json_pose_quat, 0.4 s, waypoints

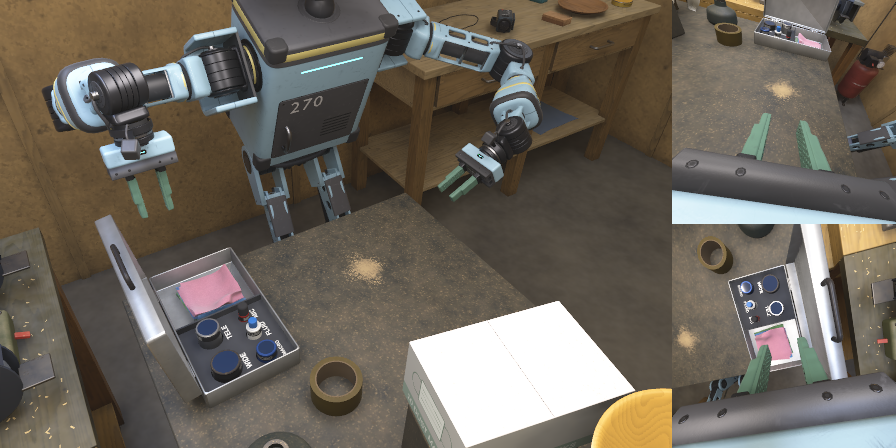R 431 -520 339, 25 0 -97, 0 -100 0, 35. L 470 139 147, 0 -88 -47, -100 0 0, 34. Base. Camera 1237 -621 930, -66 38 -65, 50 86 0
{"right": {"position": [0.431, -0.520, 0.339], "rotation": [0.001, 0.992, 0.001, 0.124], "gripper": 0.035}, "left": {"position": [0.470, 0.139, 0.147], "rotation": [0.365, 0.606, -0.607, 0.362], "gripper": 0.034}, "base": [0.000, 0.000, 0.000]}

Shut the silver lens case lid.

{"right": {"position": [0.443, -0.586, 0.332], "rotation": [0.003, 0.992, 0.000, 0.127]}}
